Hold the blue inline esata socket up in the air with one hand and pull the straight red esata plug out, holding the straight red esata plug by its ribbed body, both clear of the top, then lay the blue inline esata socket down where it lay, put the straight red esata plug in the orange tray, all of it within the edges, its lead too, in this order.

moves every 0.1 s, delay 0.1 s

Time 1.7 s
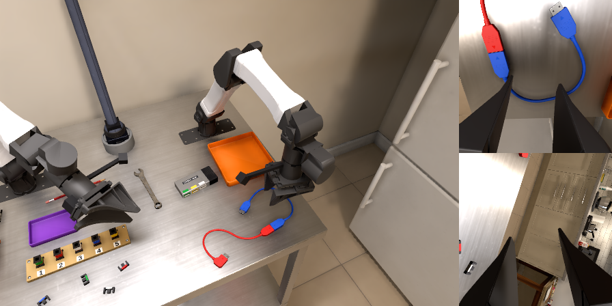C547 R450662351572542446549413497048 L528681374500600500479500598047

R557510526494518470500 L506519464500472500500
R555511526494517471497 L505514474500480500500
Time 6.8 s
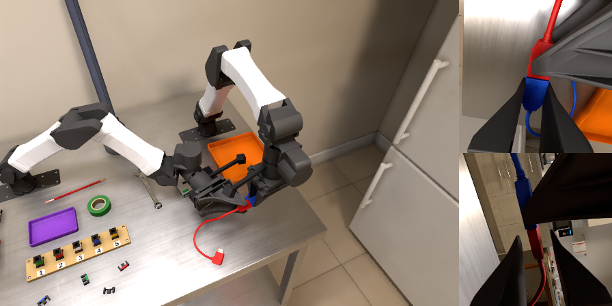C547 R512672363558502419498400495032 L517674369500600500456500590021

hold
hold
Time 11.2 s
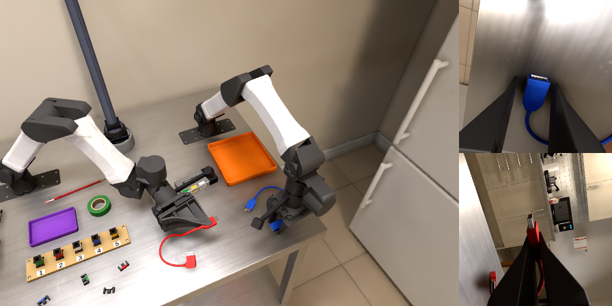C547 R490673351559503419498400495008 L532697364501600500451500587038

L500492500
L500482500
L499465500
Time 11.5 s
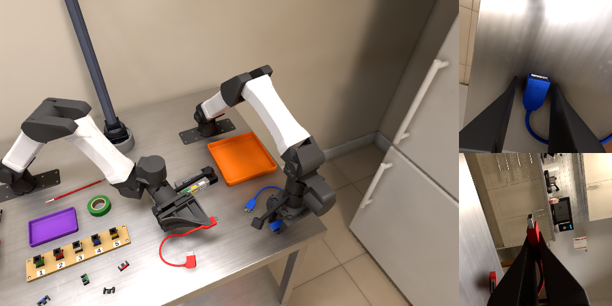C547 R490673351559503419498400495008 L533696364501600500451500587038

L496451500
L488445498
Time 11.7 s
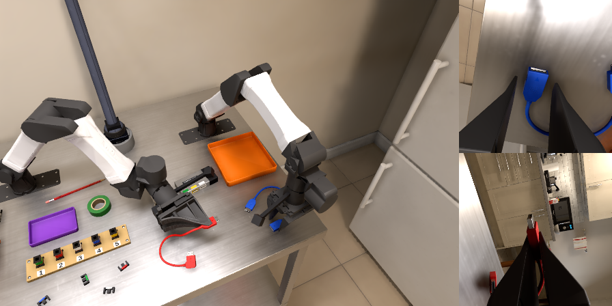C547 R490673351559503419498400495008 L532691364501600500451500587038

L476448495
L460458491499502500500
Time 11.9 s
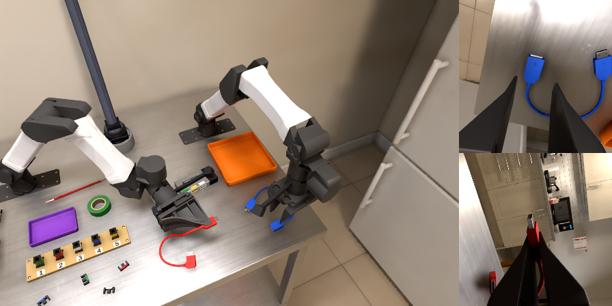C547 R490673351559503419498400495008 L531681363501600500451500587038

L449471488498502500503
L443482486499502500500
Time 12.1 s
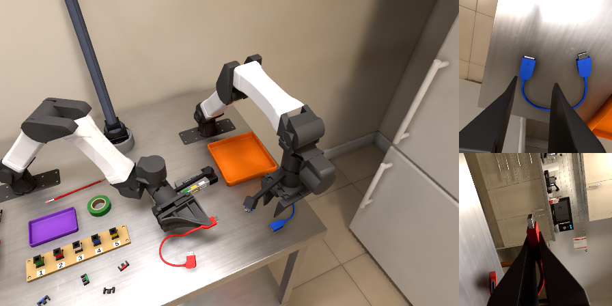C547 R490673351559503419498400495008 L525672362501600500451501587038

L441489485499502500500
L441493486499503501500
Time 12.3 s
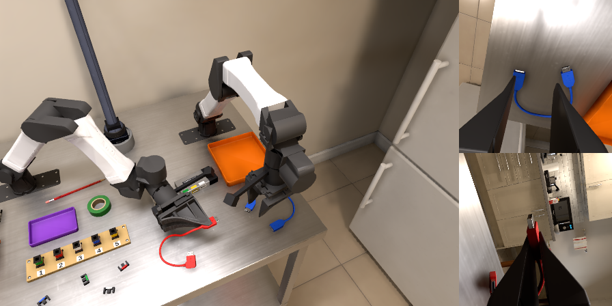C547 R490673351559503419498400495008 L514668359501600498453502588041

L442495488
L453496491499502500500
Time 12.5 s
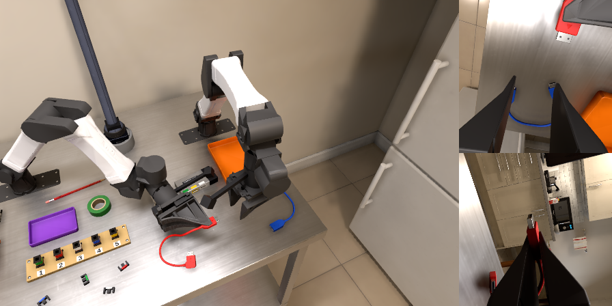C547 R490672351559503419498400495008 L503667357501600498454502589041

L466497493
L482498496
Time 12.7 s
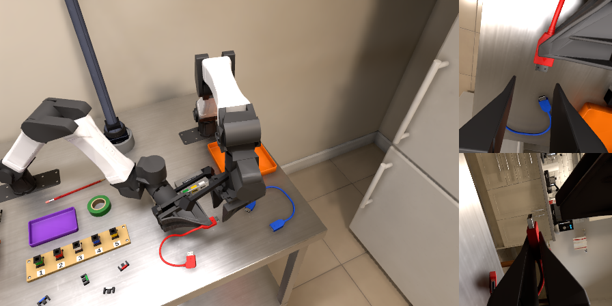C547 R490672351559503419498400495008 L493666355500600497455502589041

hold
hold
